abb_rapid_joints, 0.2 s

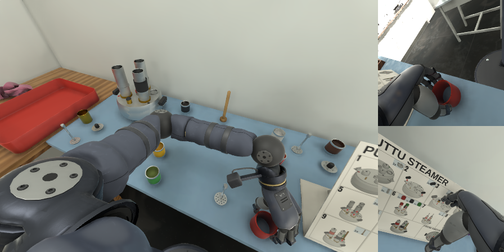R joints 97 90 -75 120 -98 77 -149, 451 -401 239, 0 0 -100, 100 0 0, 96, tips 15 -12 123, 21 106 124, 4 106 125, -13 107 122, -28 104 102. L joints 64 21 -77 112 89 -71 -35, 329 -62 47, 0 0 -100, 50 87 0, 52, tips 15 -14 124, 21 -82 125, 4 -81 125, -12 -76 122, -27 -78 109. Torso joints 621. Base. Head 35 45. Camera 117 46 535, 58 41 -71, 57 -82 0
T_ROB_R: MoveAbsJ [96.9,89.9,-74.7,120.3,-97.6,77.3,-148.8], vmax, fine, tool0;
T_ROB_R: g_MoveTo 96.0;
T_ROB_R: Set_thumb [15.0,-12.0,123.1];
T_ROB_R: Set_index [21.1,105.6,124.2];
T_ROB_R: Set_middle [4.0,106.3,125.3];
T_ROB_R: Set_ring [-12.5,106.7,121.6];
T_ROB_R: Set_little [-28.1,104.4,102.2];
T_ROB_L: MoveAbsJ [64.1,20.8,-77.2,112.0,89.1,-70.7,-35.0], vmax, fine, tool0;
T_ROB_L: g_MoveTo 52.2;
T_ROB_L: Set_thumb [14.9,-14.1,124.4];
T_ROB_L: Set_index [21.1,-81.7,125.5];
T_ROB_L: Set_middle [4.0,-80.9,125.3];
T_ROB_L: Set_ring [-12.4,-75.9,121.9];
T_ROB_L: Set_little [-27.5,-77.9,109.4];
Set_torso [621.3];
Set_base [0.0,0.0,0.0];
Set_head [35.0,45.1];

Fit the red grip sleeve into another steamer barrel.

T_ROB_R: Set_thumb [14.9,-12.0,123.1];
T_ROB_L: MoveAbsJ [66.3,21.0,-75.1,113.4,91.2,-72.3,-32.7], vmax, fine, tool0;
T_ROB_L: g_MoveTo 37.5;
T_ROB_L: Set_thumb [15.9,-30.6,122.4];
T_ROB_L: Set_index [21.1,-69.5,124.6];
T_ROB_L: Set_middle [4.6,-73.8,124.2];
T_ROB_L: Set_ring [-12.4,-74.0,121.9];
T_ROB_L: Set_little [-27.4,-77.4,109.4];
